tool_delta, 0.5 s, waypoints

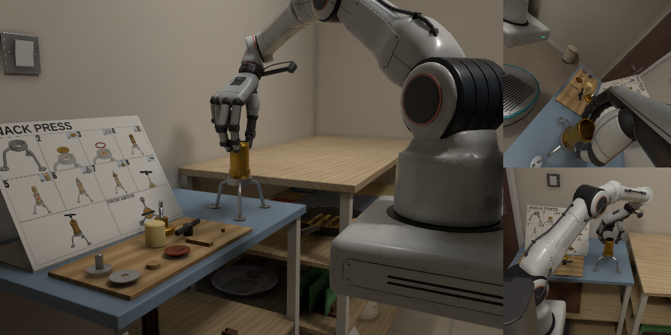R -30 134 1173, -1 100 1, -52 1 -86, 54, tips 21 29 177, 34 104 178, 9 104 178, -14 57 94, -30 56 85. Base. Camera 324, 0 17 99, 100 0 0

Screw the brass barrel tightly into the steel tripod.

R501501500499502504477t500507500i500492500m500497500r500500500l500500500 B500500500
